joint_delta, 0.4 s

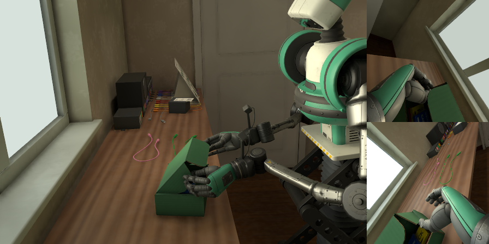R joints -13 33 -38 132 -55 -71 166, 411 -158 883, 90 33 -27, 29 -94 -19, 51, tips 15 14 124, 21 80 125, 4 80 125, -13 80 122, -28 82 110. L joints 8 30 -49 117 -52 -70 173, 486 101 886, 90 -41 -16, -37 -91 20, 0, tips 15 -35 124, 21 -48 125, 4 -51 125, -13 -52 122, -27 -49 110. Torso joints 267. Base. Camera 495 1090 1371, 0 -96 -30, -100 2 -5

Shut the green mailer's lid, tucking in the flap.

R504542626596801490229511t500495500i500505500m500505500r500505500l501505500 L500499500498500501502500t503485495i500503499m500504498r500502499l500500500 B500500500
